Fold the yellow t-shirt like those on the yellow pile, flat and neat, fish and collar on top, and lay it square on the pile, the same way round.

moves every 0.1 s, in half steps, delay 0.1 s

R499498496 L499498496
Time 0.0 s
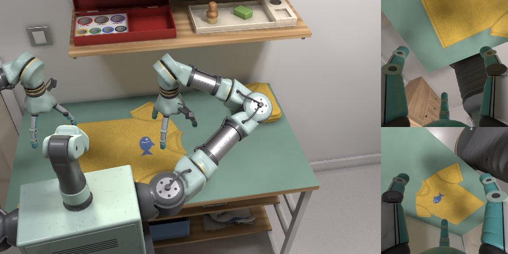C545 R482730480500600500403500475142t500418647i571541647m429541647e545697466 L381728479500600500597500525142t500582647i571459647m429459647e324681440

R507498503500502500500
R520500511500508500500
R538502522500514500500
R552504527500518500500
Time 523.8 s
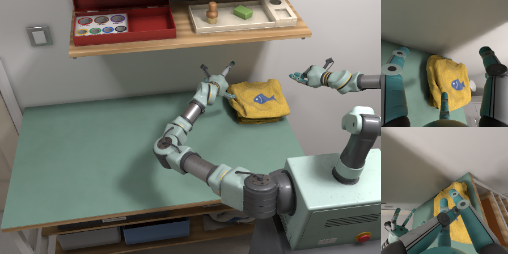C545 R614755591445538574522593469030t500534630i513512656m485508656e692702502 L534756579536538585539411524142t500581647i570459646m429459646e482745467

Rt500427525i543521497m459525497
Rt500408508i549524491m453528491
Rt500427494i536518490m465521490
Rt500459490i520510492m481511492
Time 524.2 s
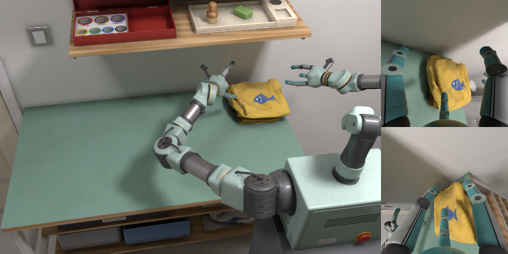C545 R614755591445538574522593469090t500461657i551531655m448530655e692702502 L534756579536538585539411524142t500582647i571459646m429459646e482745467

Rt500483494
hold
hold
Rt500512505i494497503m506496503
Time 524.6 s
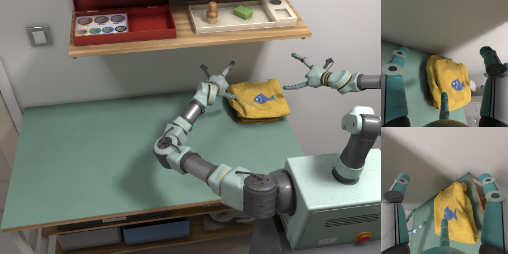C545 R614755591445538574522593469142t500419647i570540647m430540647e692702502 L534756579536538585539411524142t500582647i571459647m429459646e482745467

Rt500546510i480490508m519489508
Rt500576503i459480510m539477510
Rt500592482i450476505m547472506
Rt500569475i464483502m534480502
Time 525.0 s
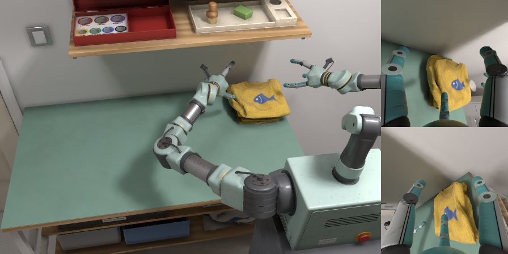C545 R614755591445538574522593469091t500462657i552532654m447531654e692702502 L534756579536538585539411524142t500582647i571459647m429459646e482745467

Rt500537480
Rm509494498
Rt500506495i494496499m506496499
Ri495497499 Lt500496500i497502500m503502500
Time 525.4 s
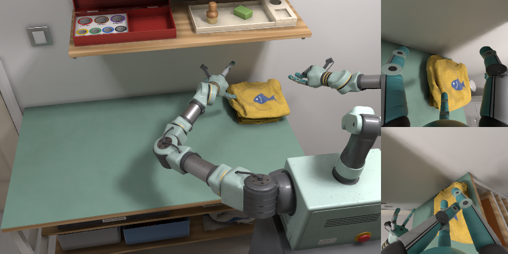C545 R614755591445538574522593469035t500530633i518515656m481510656e692702502 L534756579536538585539411524142t500582647i571459647m429459646e482745467

R502500500 L502498500500502502500t500488500i490506500m511506500
R503504504502502502500 L505500503501504504500t500488500i490506500m511506500
R505512507503506504500 L506500509501508508500t500495501i498501501m502501501
R506516511503508504500 L506502511502508510500t500492502i488507503m512507503
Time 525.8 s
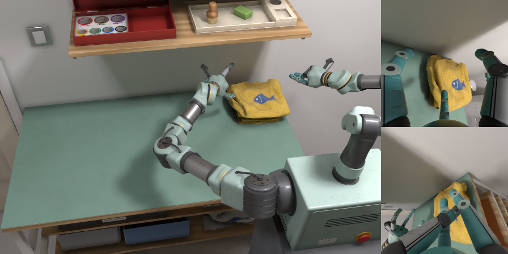C545 R614755592445538574521593469031t500534630i513513656m484508656e692702502 L534756580536538585540411523127t500571647i562464647m439464647e482745467

R506520513503508506500 L506502513502510512500t500501500i497502500m502501500
R507520515503508506500 L509504515502510512500t500501498i500500498
R507524515505510505500 L509504517502512514500t500502499i503498499m497498499
R507526517505510505500 L511504518502514514500t500488501i487507501m514508501
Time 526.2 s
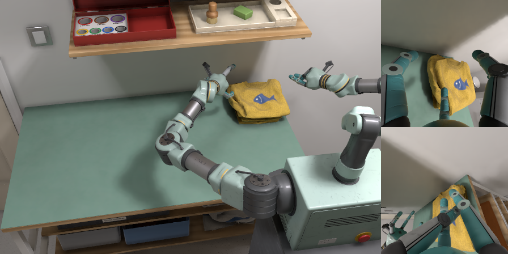C545 R615759594447535577517594470030t500534630i513512656m485508656e692708504 L535757582539540583547414520119t500569647i558467648m443467648e483743469

R505528517505510507500 L511506518505516515500t500498499i500500499m499500499
R504528520506512509500 L510504521505516515500t500502499
R501530518506512509500 L512504520505516517500
R500532520506512509500 L512506522505516517500t500502500
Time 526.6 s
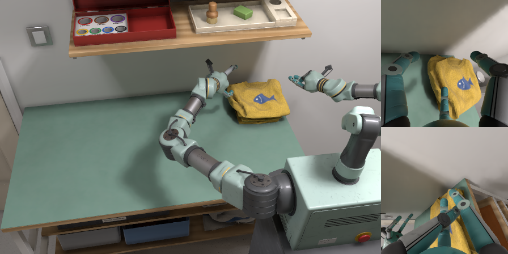C545 R616764598451531582512595471030t500534630i513512656m485508656e691716505 L537759586542542580556418513114t500566647i556468647m445468647e486741473

R497532519506512509500 L512506522505516515500
R495532519506512509500 L512506522505516515500
R493532519506512509500 L510506521507516515500
R493532519506512511500 L510506521507516515500
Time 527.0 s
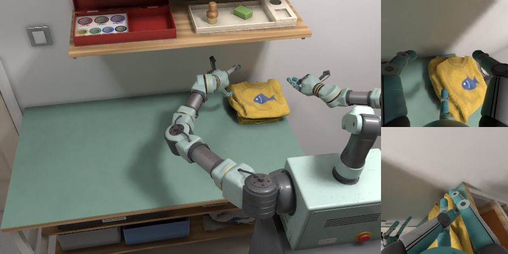C545 R616770602455526586505596474030t500534630i513512656m485508656e689726506 L539760590546544577564424505120t500568647i559466646m441466647e491740477

R493530518506510511500 L510506521507516515500
R491528516506510509500 L511506518506516513500
R491526516506510509500 L511504518506514513500
R490524514506510509500 L509504517506514511500
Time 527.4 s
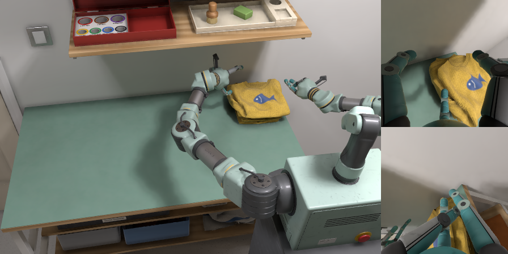C545 R614775606460520589497597477030t500534630i513512656m485508656e685736507 L541762594549545574571429496120t500568647i559466646m441466646e497740481

R490522512506508509500 L507502515504512511500
R492520512505508507500 L508502511504512509500
R491518508505506505500 L508502509503508508500
R493514505503506506500 L507500505503508506500
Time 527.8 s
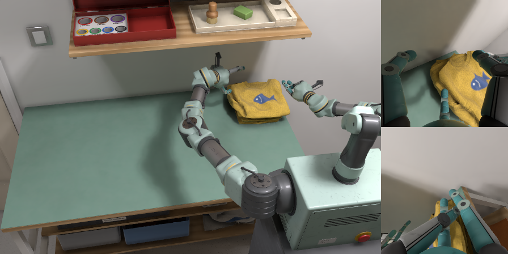C545 R613780609463516592491598480030t500534630i513512656m485508656e680744507 L542763598552547571575434488120t500568647i559466646m441466646e503739485

L504498501503504504500
hold
L501498496
R500496498
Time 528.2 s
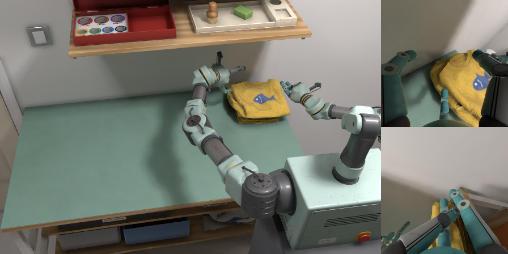C545 R612782610465514593489598481030t500534630i513512656m485508656e677748506 L543764599554547570576437484120t500568647i559466646m441466646e506738487

hold
hold
hold
L503500495
L503504495
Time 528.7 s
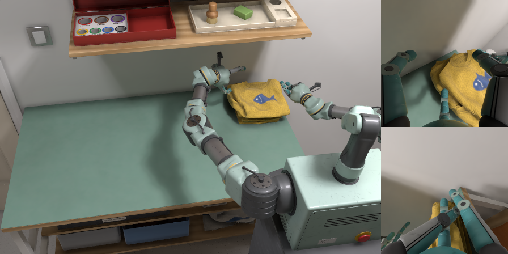C545 R612782610465514593489598481030t500534630i513512656m485508656e677748507 L543764599553547570576437485120t500568647i559466646m441466646e506739487

L505508495
L505510495
L507510495
L507510495
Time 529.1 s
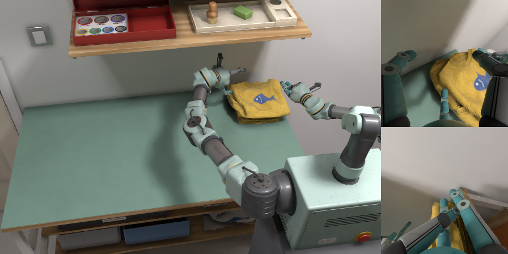C545 R612782610465514593489598481030t500534630i513512656m485508656e677748507 L544766599553547570576437485120t500568647i559466646m441466646e506740487

L507508495
L507510495
L508510497
L509510496
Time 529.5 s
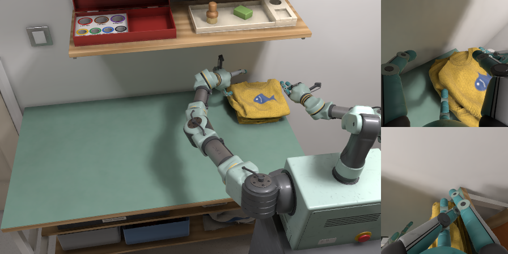C545 R612782610465514593489598481030t500534630i513512656m485508656e677748507 L545768599553547570576437485120t500568647i559466646m441466646e507741487

L509508496
L509508496
L509508496
L509506496
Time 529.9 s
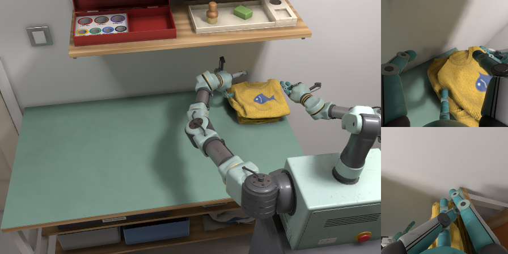C545 R612782610465514593489598481030t500534630i513512656m485508656e677748507 L546771599553547570576437485120t500568647i559466646m441466646e508742487

L509506496
L509506496
L509508496
L501496496
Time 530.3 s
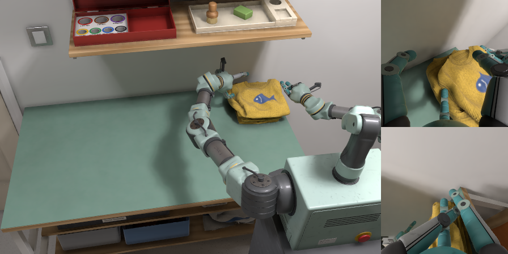C545 R612782610465514593489598481030t500534630i513512656m485508656e677748507 L547772600553547570576437485119t500568647i559466646m443467647e509743487

Lm497498500
hold
hold
Lm497497499
hold
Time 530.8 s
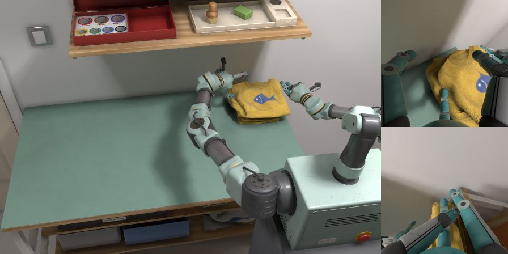C545 R612782610465514593489598481030t500534630i513512656m485508656e677748507 L547772600553547570576437485119t500568647i559466646m442467647e509743487

Lm497497499
hold
R499496496 L503498495m497498500
R497496496 L505498495
R495496497 L509498496
R493496497 L511498496m496498499
R493496497 L514498498m496498499
R493496497 L514498498
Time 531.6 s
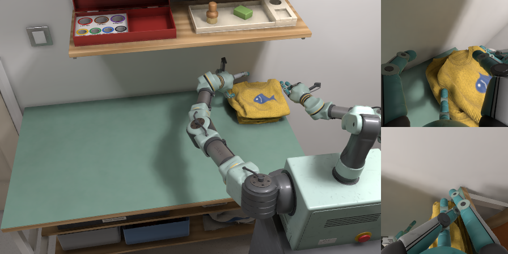C545 R611782610465514593489598481030t500534630i513512656m485508656e677748507 L548771600553547570576437485119t500568647i559466646m442466647e509743488

R493496497 L516498499m495498499
R493496495 L516498499
R493496495 L516498499
R493496495 L516500497
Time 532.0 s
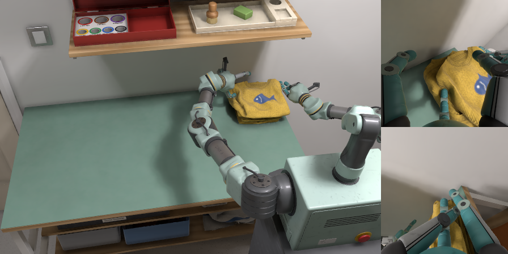C545 R610782610465514593489598481030t500534630i513512656m485508656e676748507 L550771600553547570576437485120t500568647i559466646m442465647e511742488

R493496497 L514500498m495499499
R493496497 L514500498
R495496497 L514500498m494499499
R495496497 L514500498
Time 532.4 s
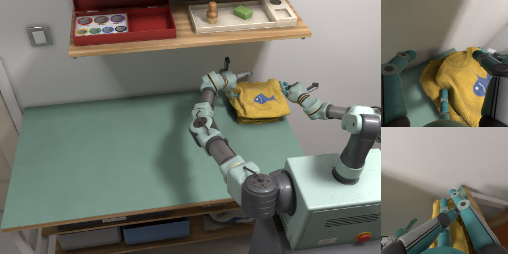C545 R609782609465514593489598481030t500534630i513512656m485508656e675748507 L552772600553547570576437485120t500568647i559466646m442466647e512742489

L514500498
R495496497 L514500498
L512500498
Lm494498499
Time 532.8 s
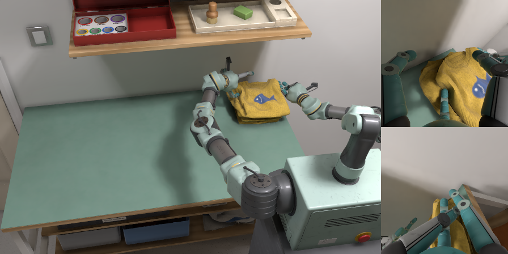C545 R608782609465514593489598481030t500534630i513512656m485508656e675748507 L553772601553547570576437485119t500568647i559466646m442466647e513742489

hold
Lm493498498
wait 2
L506500497
L508500497m494497499
L511498496
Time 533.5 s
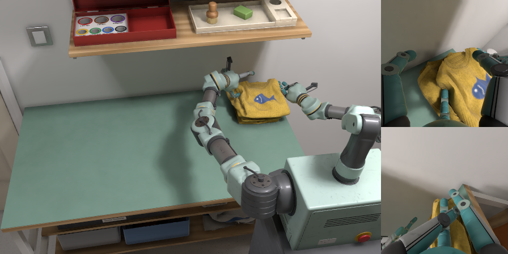C545 R608782609465514593489598481030t500534630i513512656m485508656e674748507 L554772601553547570576437485120t500568647i559466646m441466646e513742489

L514500498
L514500498
L514500498
L512500498
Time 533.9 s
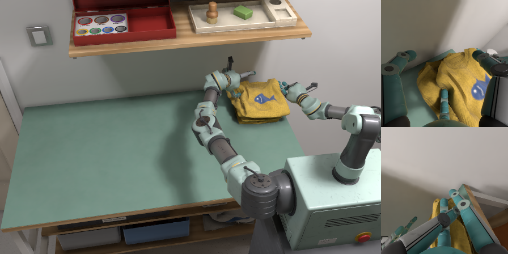C545 R608782609465514593489598481030t500534630i513512656m485508656e674748507 L555771601553547570576437485120t500568647i559466646m441466646e514742490

L512500498
L509496496m494498500
L507490495
L503486495
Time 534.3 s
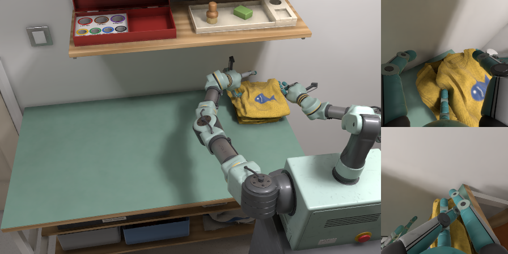C545 R608782609465514593489598481030t500534630i513512656m485508656e674748507 L556771602553547570576437485121t500568647i559466646m441465646e515742490

L499482496m495499499
L497482494m497500499
L493482493m499501499
L489486494m503502500
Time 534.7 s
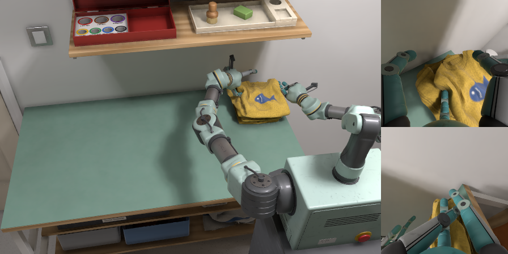C545 R608782609465514593489598481030t500534630i513512656m485508656e674748507 L556769602553547570576437485123t500568647i559466646m436464646e514741490

L485488495m504501501
L481490497m504501501
L479492498
L478494500
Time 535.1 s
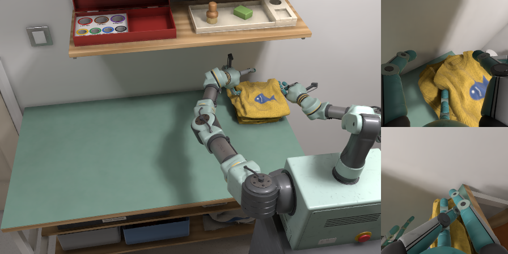C545 R608782609465514593489598481030t500534630i513512656m485508656e675748507 L554768602553547570576437485121t500568647i559466646m440465647e513740490

L480494500
L482494499502500500500
L486496499
L491498496
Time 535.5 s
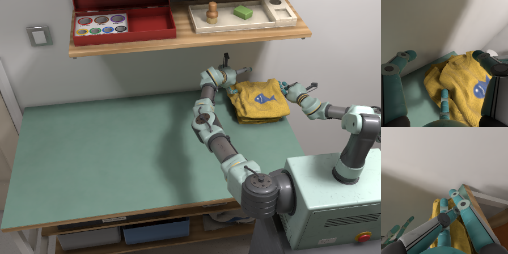C545 R608782609465514593489598481030t500534630i513512656m485508656e675748507 L550767603554547570576437484120t500568647i559466646m441466647e514739490

hold
hold
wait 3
L501496492
hold
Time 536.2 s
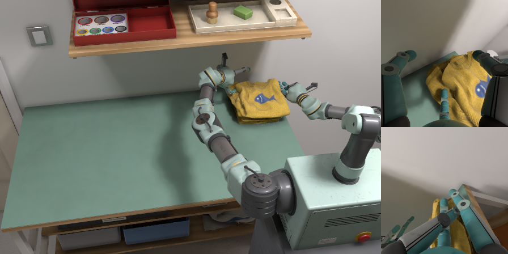C545 R608782609465514593489598481030t500534630i513512656m485508656e675748507 L549768603554546571576437484120t500568647i559466646m441466647e514739490

hold
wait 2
L501498494
L499500494
L499502494
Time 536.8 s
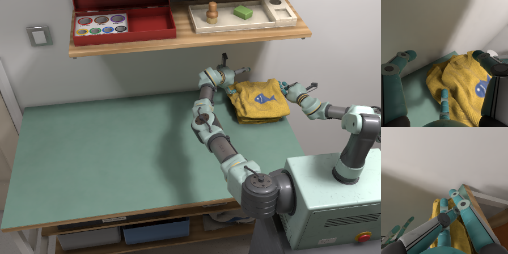C545 R608782609465514593489598481030t500534630i513512656m485508656e675748507 L549768603554546571576437484120t500568647i559466646m441466647e513740490

L501504494
L501504494
L501504494
L501504494
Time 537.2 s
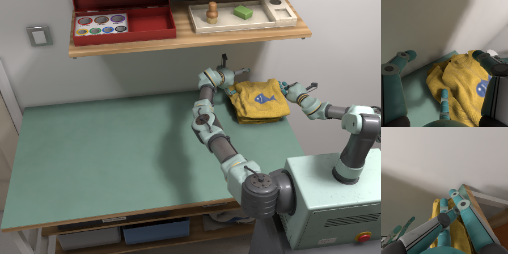C545 R608782609465514593489598481030t500534630i513512656m485508656e675748507 L549769603554546571576437484120t500568647i559466646m441466647e514740490

L501504494
L501504494
L501504494
L501504494
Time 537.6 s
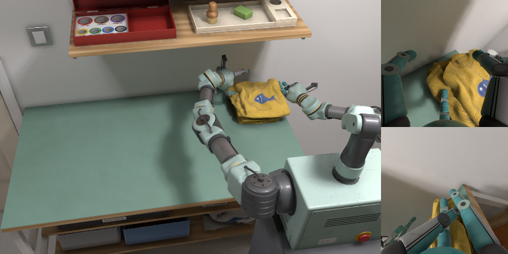C545 R608782609465514593489598481030t500534630i513512656m485508656e675748507 L548770603554546571576437484120t500568647i559466646m441466647e514741490

L501504494
L501504494498498502500
L501506494
L501506494
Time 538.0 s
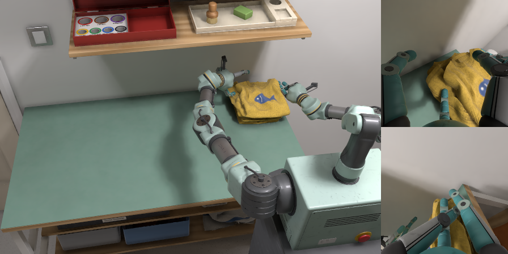C545 R608782609465514593489598481030t500534630i513512656m485508656e674748507 L548772603553546571576437484120t500568647i559466646m441467647e515741490

L501506494m499498499
L501496494
Lm497496499
hold
